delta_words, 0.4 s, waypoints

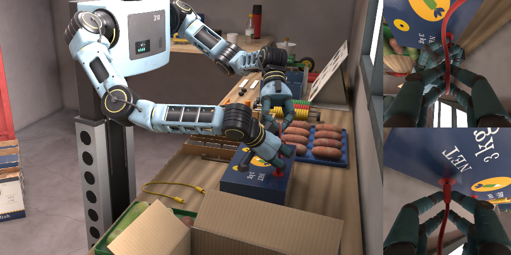R 243 485 999, 62 66 43, -56 -1 83, 7, tips 18 -11 130, 19 12 131, -19 5 130, -19 -5 130. L 232 406 1023, 0 71 -71, 100 -1 -1, 0, tips 19 4 130, 19 -5 131, -19 -5 130, -19 5 130. Base. Camera 635, 0 37 93, 100 0 0

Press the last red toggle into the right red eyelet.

R down 15 away 1 tipaway 0 close 7t500526485i500460470m500466472r500534472 L right 0t500474483i500538469m500537470r500463470
